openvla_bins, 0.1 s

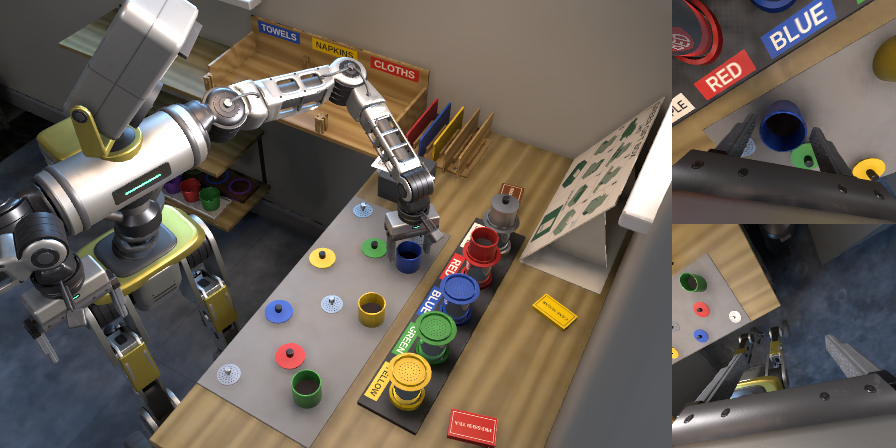R -388 166 1037, 2 69 73, -72 51 -47, 110. L 167 63 1527, 1 69 72, -96 21 -18, 75. Base. Camera 1209, -2 -69 -73

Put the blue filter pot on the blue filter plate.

128 128 128 128 128 128 255 128 129 129 128 128 128 162 128 128 128
